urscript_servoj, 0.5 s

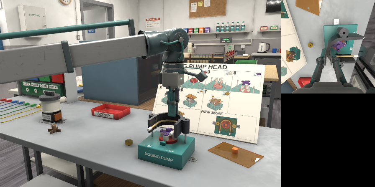R joints -54 96 187 190 0 -96 50, 542 670 1016, 0 0 -100, 6 -100 0, 10. Torso joints 662. Base. Camera 838 27 1241, -54 81 -23, 84 54 -3
servoj([-0.9379, 1.6815, 0.187, 0.190, -0.0005, -1.6793, 0.8762])
rq_move(230)
set_torso([0.662])
set_base([0.000, 0.000, 0.0000])

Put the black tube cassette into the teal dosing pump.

servoj([-0.9380, 1.6636, 0.186, 0.189, -0.0011, -1.6617, 0.8763])
rq_move(255)
